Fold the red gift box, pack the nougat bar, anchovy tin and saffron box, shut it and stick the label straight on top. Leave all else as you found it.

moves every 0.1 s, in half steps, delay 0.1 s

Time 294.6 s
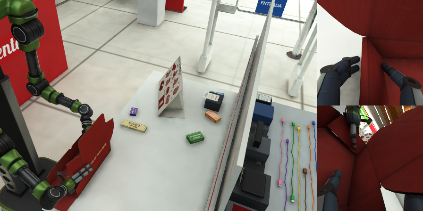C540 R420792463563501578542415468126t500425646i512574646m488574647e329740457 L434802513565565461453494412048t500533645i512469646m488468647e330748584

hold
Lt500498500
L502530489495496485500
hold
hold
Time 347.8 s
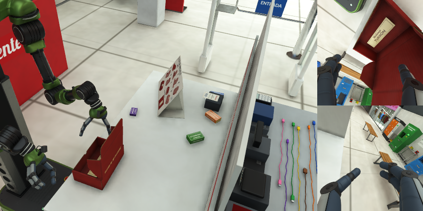C540 R401730403555540426454441434043t500469645i512530647m488529647e305748472 L434748492491583445595524521126t500576645i512426646m488426647e364744563

L539418536439430528500
L545424543441430528500
L548432551443430527500
L554440556445432529500
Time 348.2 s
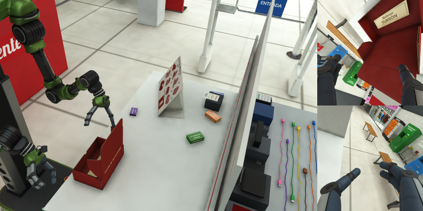C540 R401730403555540426454441434043t500469645i512530647m488529647e305748472 L441735498507560420577548543126t500576645i512426646m488426647e363745567

L555446563447432528500
L559452569447432528500
L560460577447430528500
L564468582447430528500
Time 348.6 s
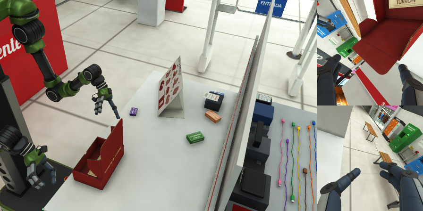C540 R401730403555540426454441434043t500469645i512530647m488529647e305748472 L451726508531538413550572549126t500576645i512427646m488426647e362746572

L565474588449432528500
L566482594449432528500
L567490598449432528500
L568498601449430528500
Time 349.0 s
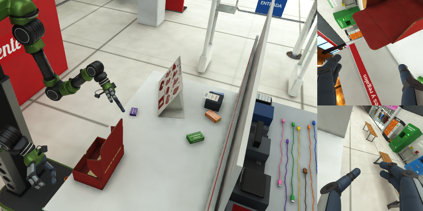C540 R401730403555540426454441434043t500469645i512530647m488529647e305748472 L462723522558521421520590539126t500576645i512426646m488426647e360747575

L569506607449430528500
L568512612448430526500
L569520614448430526500
L567530616448430524500
